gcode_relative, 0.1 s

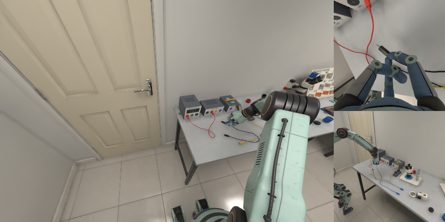R 484 -377 837, 32 28 -91, -68 -60 -42, 11, tips 0 27 98, 7 2 145, -7 1 144. Base. Camera 54 192 1498, 70 -16 -70, -22 -98 0

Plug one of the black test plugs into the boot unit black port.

G91 G1 X4.2 Y9.8 Z3.4 A0.0 B0.0 C-5.5 S0.0
M100 (middle) 2.1 1.0 0.0
